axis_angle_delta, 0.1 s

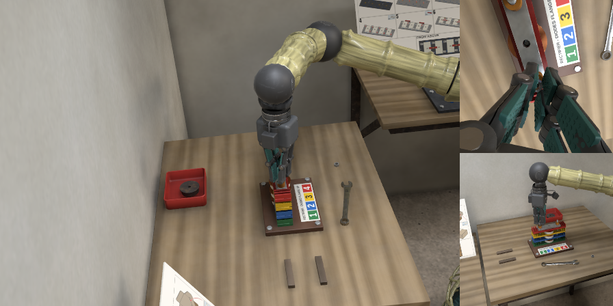R 761 -92 151, 1 1 -100, -71 70 0, 8. Camera 1057 947 951, -14 -82 -56, -96 24 -11

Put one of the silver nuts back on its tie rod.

position: -0.1 0.0 -0.5; gripper: 0.0
